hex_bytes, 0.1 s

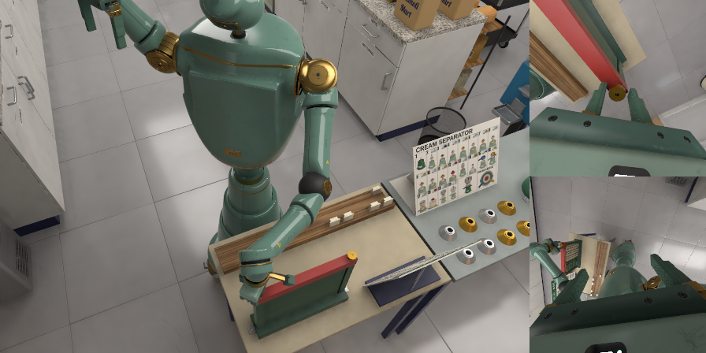R -362 504 794, -5 99 -14, -75 5 66, 110. L -22 1065 403, 1 100 -1, -42 0 -91, 38. Base. Camera 1364, 0 79 61, 100 0 0

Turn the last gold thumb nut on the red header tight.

8008008008008008000007FF7FB8047FB7FEA03D9A800800800
